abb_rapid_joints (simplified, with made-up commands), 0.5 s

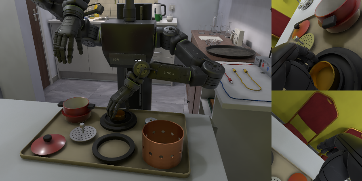R joints 137 26 -117 92 -81 67 -118, 563 -81 324, 0 0 -100, 100 0 0, 81, tips 13 -10 103, 18 89 104, 3 90 105, -11 90 102, -24 88 86. L joints 65 40 -76 125 54 -66 34, 427 19 53, -2 -2 -100, -64 77 -1, 67, tips 13 0 104, 18 -79 105, 3 -79 105, -10 -79 102, -23 -79 90. Torso joints 596. Base. Camera 1182 211 503, -90 -14 -41, -16 99 0
T_ROB_R: MoveAbsJ [136.9,25.7,-117.0,91.7,-81.2,67.4,-117.9], v10, fine, tool0;
T_ROB_R: g_MoveTo 80.6;
T_ROB_R: Set_thumb [12.6,-10.4,103.3];
T_ROB_R: Set_index [17.7,89.0,104.3];
T_ROB_R: Set_middle [3.3,89.6,105.3];
T_ROB_R: Set_ring [-10.5,89.9,102.2];
T_ROB_R: Set_little [-23.7,87.8,85.8];
T_ROB_L: MoveAbsJ [64.6,40.1,-75.8,124.7,53.7,-66.0,33.9], v10, fine, tool0;
T_ROB_L: g_MoveTo 66.9;
T_ROB_L: Set_thumb [12.5,0.4,104.4];
T_ROB_L: Set_index [17.6,-79.2,105.3];
T_ROB_L: Set_middle [3.1,-79.0,105.1];
T_ROB_L: Set_ring [-10.4,-79.4,102.2];
T_ROB_L: Set_little [-23.4,-79.4,90.0];
Set_torso [596.2];
Set_base [0.0,0.0,0.0];

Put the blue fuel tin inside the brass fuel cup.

T_ROB_L: MoveAbsJ [68.9,50.9,-70.6,123.4,73.6,-62.9,12.0], v150, fine, tool0;
T_ROB_L: g_MoveTo 67.1;
T_ROB_L: Set_thumb [12.6,1.0,104.4];
T_ROB_L: Set_index [17.6,-79.1,105.3];
T_ROB_L: Set_middle [3.7,-78.9,105.1];
T_ROB_L: Set_ring [-10.4,-79.7,102.1];
T_ROB_L: Set_little [-23.4,-79.7,90.0];
Set_base [0.0,-0.1,0.0];
